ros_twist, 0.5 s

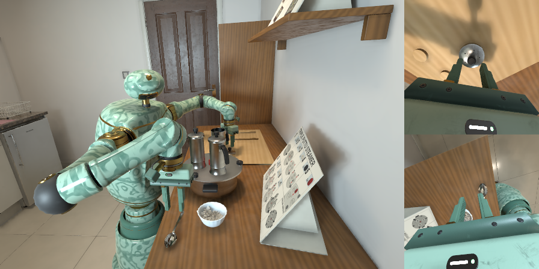R 398 -404 998, 0 -8 -100, -100 -10 0, 30. L 445 332 892, 0 0 -100, 75 -67 0, 40. Base. Camera 628 -876 1388, -26 91 -33, 96 26 -6

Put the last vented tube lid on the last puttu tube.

right_twist: {linear: {x: 0.000, y: 0.000, z: 0.000}, angular: {x: 0.00, y: 0.00, z: 0.00}}
right_gripper: {position: 0.030}
left_twist: {linear: {x: 0.001, y: 0.002, z: -0.045}, angular: {x: 0.00, y: 0.00, z: 0.00}}
left_gripper: {position: 0.040}
cmd_vel: {linear: {x: 0.000, y: 0.000}, angular: {z: 0.000}}
